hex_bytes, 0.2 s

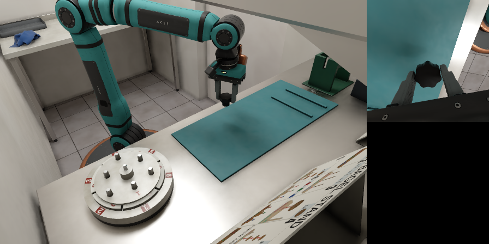R 114 469 730, 1 100 1, -86 0 51, 46. Camera 583, -5 61 79, 100 7 0

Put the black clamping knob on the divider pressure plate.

A828E47DD8047FA706ABE
